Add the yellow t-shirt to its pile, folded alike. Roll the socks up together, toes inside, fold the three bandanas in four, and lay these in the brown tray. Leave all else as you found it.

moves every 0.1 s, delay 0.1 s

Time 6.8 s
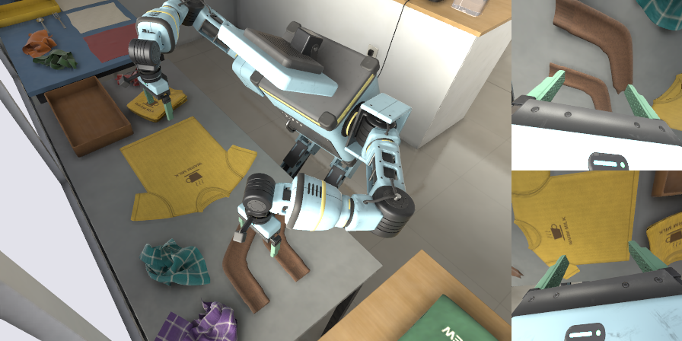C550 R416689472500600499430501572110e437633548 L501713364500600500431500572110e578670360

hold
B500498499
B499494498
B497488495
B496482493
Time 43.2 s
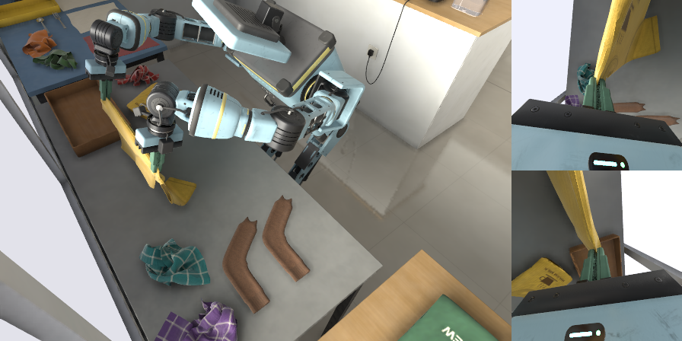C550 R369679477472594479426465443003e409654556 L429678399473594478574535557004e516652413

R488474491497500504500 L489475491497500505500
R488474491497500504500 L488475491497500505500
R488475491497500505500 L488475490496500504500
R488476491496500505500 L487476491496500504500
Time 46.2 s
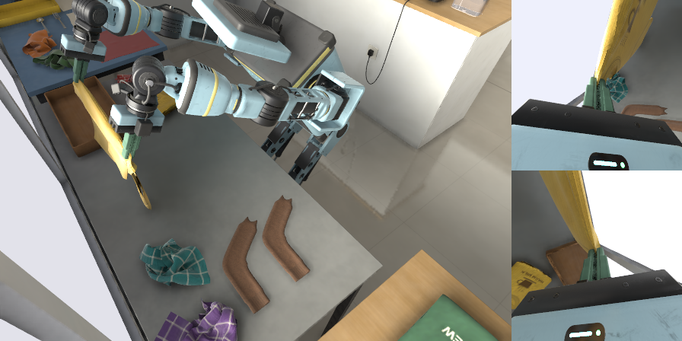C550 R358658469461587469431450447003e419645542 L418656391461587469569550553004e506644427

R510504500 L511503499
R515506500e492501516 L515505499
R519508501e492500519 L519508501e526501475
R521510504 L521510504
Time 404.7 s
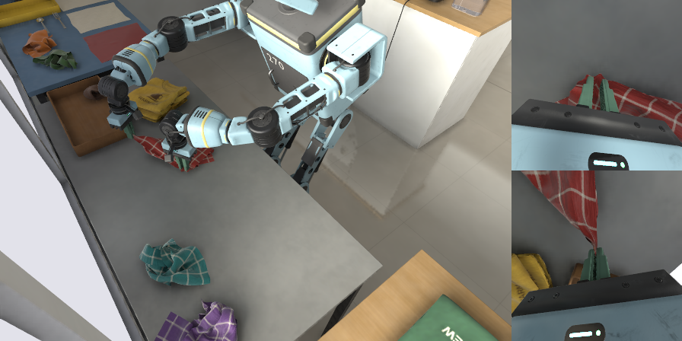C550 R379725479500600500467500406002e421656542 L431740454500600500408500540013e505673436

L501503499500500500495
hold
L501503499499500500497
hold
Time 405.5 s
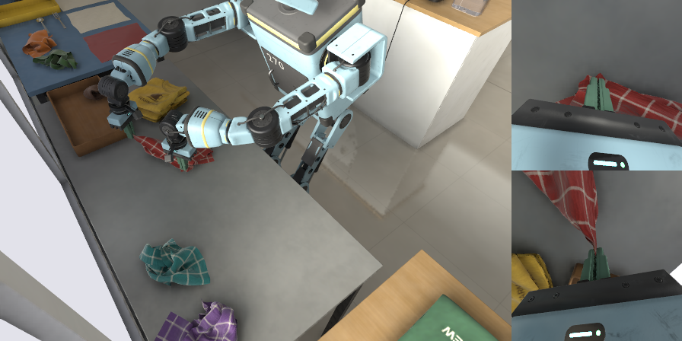C550 R380725479500600500467500406002e421656542 L431740454500600500408499540002e505673436

hold
hold
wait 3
L501501499
R500498500 L501497500
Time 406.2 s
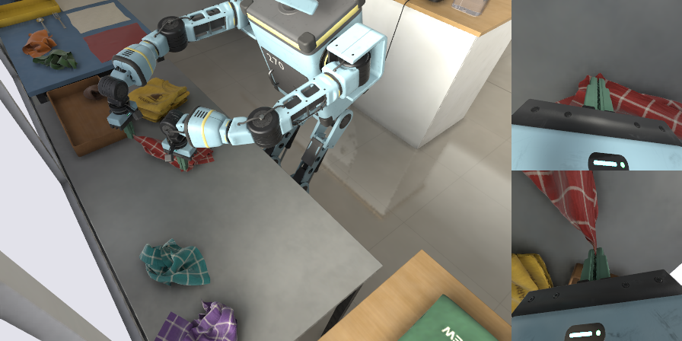C550 R379725478500600500467500406002e421656542 L431740454499600500408499540002e506673436

R500495500 L502490500500499499500
R500492500500499500500 L502483501
R501490499 L503477501
R502487498501499500500 L504473501500499500500
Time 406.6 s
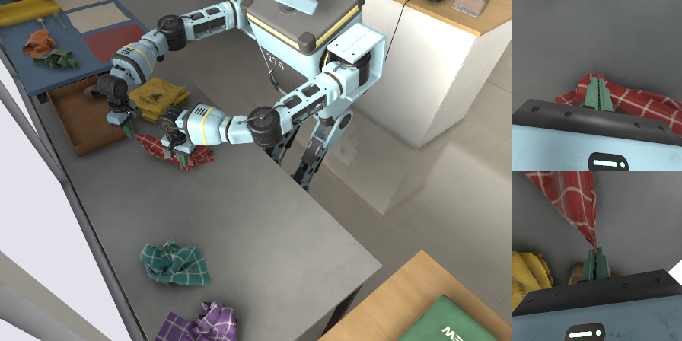C550 R380723478500600500468500405002e421655542 L432735454500600500408500539002e506671434

R503486497501499500500 L506470501
R504485496500498500500 L507471502501498499500
R504484497500498500500 L507471501
R504483496500498500500 L507472501500498500500e503485490
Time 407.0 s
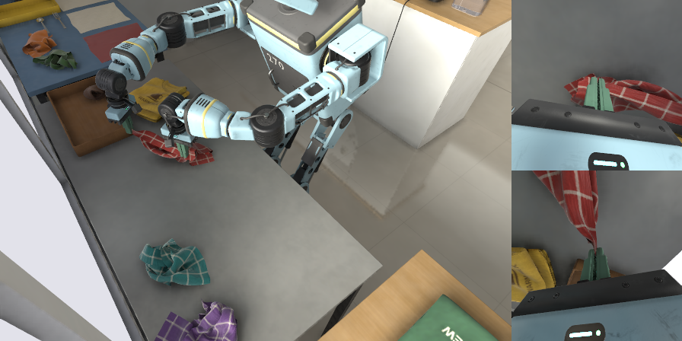C550 R381716477500600500470500405002e421652542 L434722455500600500407500537002e507667430

R506483494499497501500 L509472501500496501500e505485488
R508481492498495501500 L511473501500494502500e507488487
R510479491498495501500e499485503 L513473501500494502500
R512479490498495500500 L514473500500494502500
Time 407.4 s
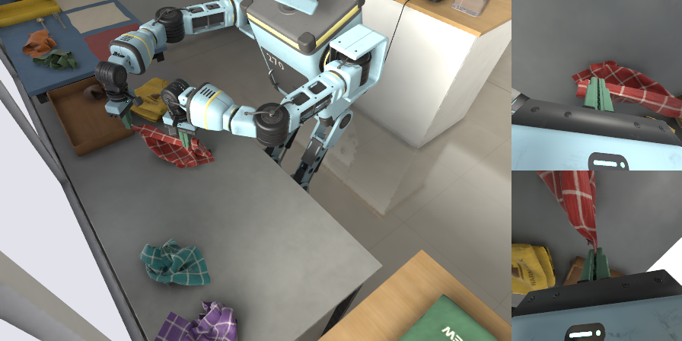C550 R384708474499600498475498403002e420647543 L439710455498600500405498531002e510661425

R513478488498495501500 L516473498500494502500
R514478486498495501500 L517474499501495502500
R515478485498495501500 L518475498501495502500
R515477485498495500500 L517475498500494502500
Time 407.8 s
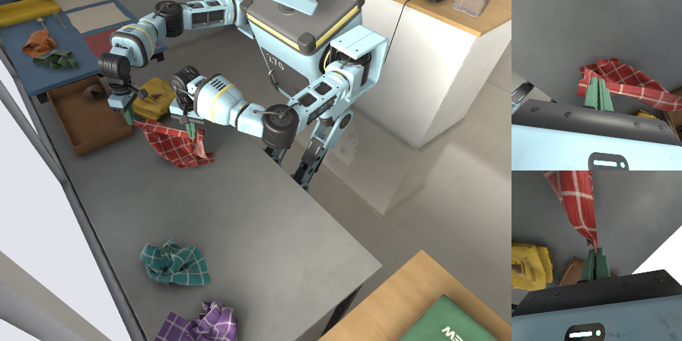C550 R389699469498600495482494402002e421642543 L446698455494600500403494523002e515657419

R515477486498495500500 L518475498500494502500
R515477486498495501500 L517476497500494502500e513487488
R515478485497495501500 L517476496500494502500
R515479485497495501500 L516476497501495502500e513483489
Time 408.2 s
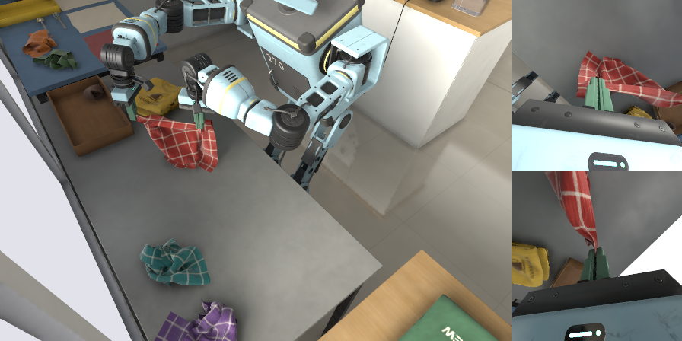C550 R396689462497600491490491401002e422637540 L453687454490600499401491514002e520653413

R514480486497495502500 L515477496501495503500e515480488
R514479485497495502500 L515478496501495504500e517482488
R515479484497496502500 L516478496501495504500
R515479484497496502500 L516478495501495503500
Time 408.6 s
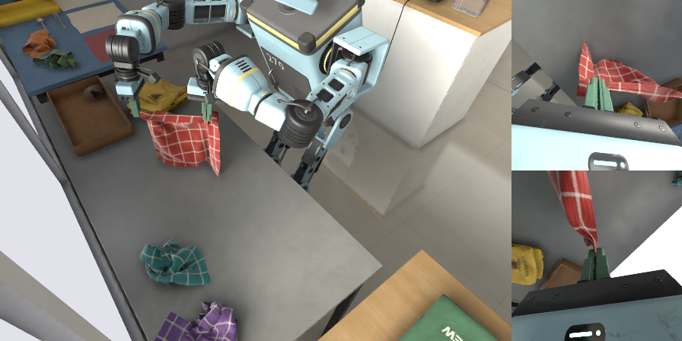C550 R403679456496599486497486401002e424633538 L460677452485599499401485506002e527645408

R515480484497495502500 L516479494501494503500
R515479484496495502500e507488492 L515478494501494503500
R516479484496496502500e509487492 L515479494501495503500e518484491
R517480483497496502500e510488490 L516479494501495504500e521478492
